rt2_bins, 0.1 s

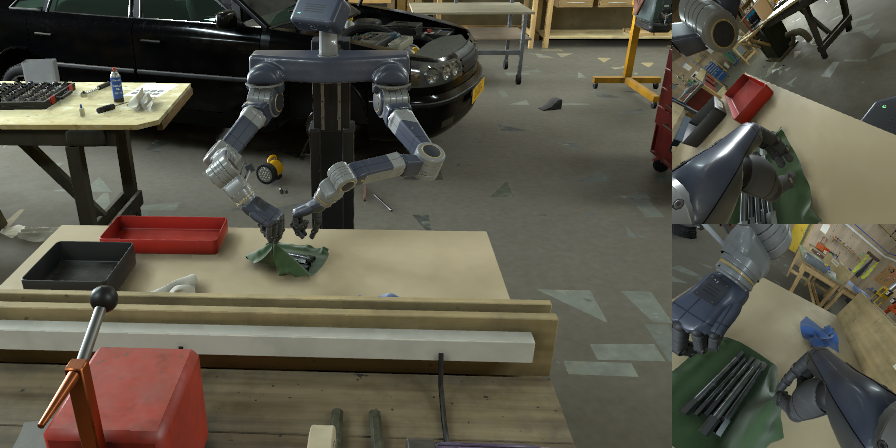R 617 -121 930, -14 4 -99, 26 96 0, 0, tips 15 41 123, 16 54 124, 7 45 63, -11 43 56, -22 42 51. L 456 -42 869, 0 -2 -100, 30 95 -2, 12, tips 15 -33 124, 24 -60 125, 6 -60 125, -10 -40 66, -22 -39 59. Base. Camera 2239 151 1744, -90 -5 -43, -6 100 -1

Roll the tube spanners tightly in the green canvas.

0 128 128 128 128 128 128 255 128 128 128 128 128 128 128 128 128 128 128 128 128 128 128 129 128 125 128 128 128 194 128 132 128 128 124 128 128 124 128 128 128 128 128 128 128 128 128 128
